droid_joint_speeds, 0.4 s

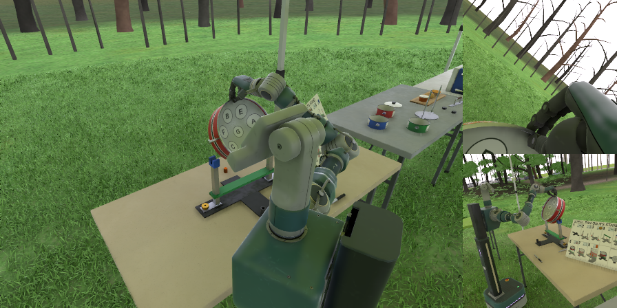R joints 124 95 -84 110 57 -67 34, 482 -516 437, 55 -25 -79, 73 -30 61, 0, tips 15 37 124, 24 49 125, 6 50 125, -10 43 56, -22 42 51. Torso joints 613. Base. Camera -68 392 822, 45 -73 -52, -85 -52 -1

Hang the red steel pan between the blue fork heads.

[-0.02, 0.08, -0.13, 0.08, -0.11, 0.10, 0.12, 1.00, 0.000, 0.000, 0.000, 0.000, 0.000, 0.000, 0.000, 0.000, 0.000, 0.000, 0.000, 0.000, 0.000, 0.000, 0.000, -0.002, 0.000, 0.000, 0.000]
